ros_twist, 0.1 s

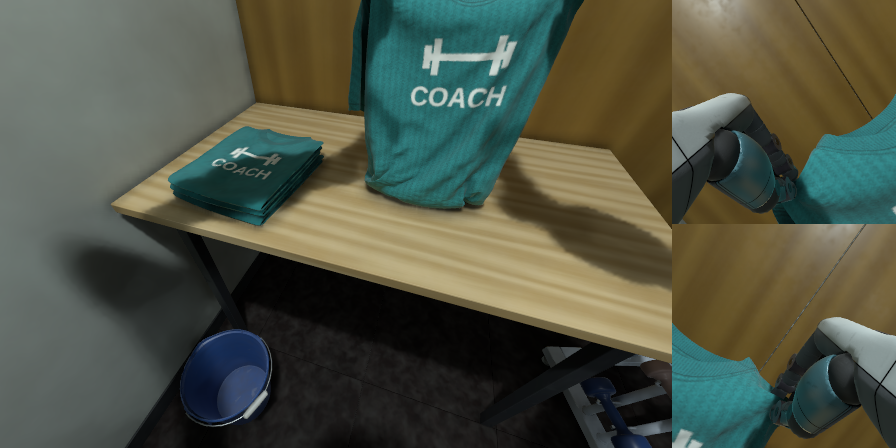R 765 -380 421, 51 -20 -83, 79 -26 55, 0, tips 22 42 153, 30 63 155, 6 62 154. L 866 -119 425, 51 -22 -84, -74 38 -55, 0, tips 19 -42 154, 30 -58 153, 6 -59 154. Base. Head -3 44. Camera 260 -4 432, 72 -4 -70, -5 -100 0

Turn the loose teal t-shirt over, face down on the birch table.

right_twist: {linear: {x: 0.020, y: -0.015, z: 0.145}, angular: {x: -0.11, y: -0.25, z: 0.00}}
right_gripper: {position: 0.000}
right_thumb: {thumb_x: 0.000, thumb_y: 0.000, thumb_z: 0.000}
right_index: {index_x: 0.000, index_y: 0.000, index_z: 0.000}
right_middle: {middle_x: 0.000, middle_y: 0.000, middle_z: 0.000}
left_twist: {linear: {x: 0.015, y: -0.010, z: 0.149}, angular: {x: -0.09, y: -0.17, z: 0.00}}
left_gripper: {position: 0.000}
left_thumb: {thumb_x: 0.000, thumb_y: 0.000, thumb_z: 0.000}
left_index: {index_x: 0.000, index_y: 0.000, index_z: 0.000}
left_middle: {middle_x: 0.000, middle_y: 0.000, middle_z: 0.000}
cmd_vel: {linear: {x: 0.000, y: 0.000}, angular: {z: 0.00}}
head: {pan: 0.00, tilt: 0.00}
